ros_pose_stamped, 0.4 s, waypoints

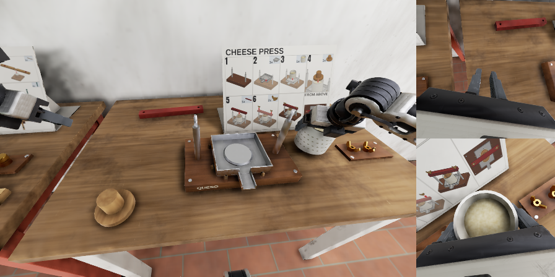R 474 -397 71, 51 -21 -83, -38 -92 0, 98. L 481 337 156, 55 -19 -82, -32 -95 0, 20. Base. Head -6 43. Camera 123 -8 391, 73 -7 -68, -10 -100 0
right_pose: {position: {x: 0.4738, y: -0.3967, z: 0.0713}, orientation: {x: 0.938, y: -0.186, z: 0.285, w: 0.058}}
right_gripper: {position: 0.0984}
left_pose: {position: {x: 0.4806, y: 0.3369, z: 0.1563}, orientation: {x: 0.940, y: -0.155, z: 0.299, w: 0.050}}
left_gripper: {position: 0.0200}
base: {forward: 0.0000, left: 0.0000, turn_left: 0.000}
head: {pan: -0.098, tilt: 0.743}

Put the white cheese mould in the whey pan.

right_pose: {position: {x: 0.4741, y: -0.3972, z: 0.0840}, orientation: {x: 0.938, y: -0.186, z: 0.287, w: 0.058}}
right_gripper: {position: 0.0882}
left_pose: {position: {x: 0.4804, y: 0.3370, z: 0.1563}, orientation: {x: 0.940, y: -0.155, z: 0.299, w: 0.050}}
base: {forward: 0.0001, left: 0.0000, turn_left: 0.000}
